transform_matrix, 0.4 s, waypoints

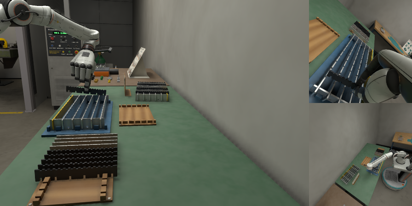R 548 327 101, -12 -4 -99, -26 -96 7, 0, tips 21 56 176, 23 75 178, 9 64 89, -14 61 79, -31 59 72. Base. Camera 482 -863 344, 33 91 -26, 94 -34 2
matrix: 0.959 -0.259 -0.118 0.548 -0.265 -0.963 -0.044 0.327 -0.102 0.073 -0.992 0.101; gripper: 0.000; thumb: 0.021 0.056 0.176; index: 0.023 0.075 0.178; middle: 0.009 0.064 0.089; ring: -0.014 0.061 0.079; little: -0.031 0.059 0.072
base: 0.000 0.000 0.000

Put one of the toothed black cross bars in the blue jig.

matrix: 0.959 -0.257 -0.118 0.548 -0.264 -0.964 -0.041 0.325 -0.103 0.070 -0.992 0.101; thumb: 0.025 0.069 0.171; index: 0.025 0.062 0.173; ring: -0.015 0.060 0.079
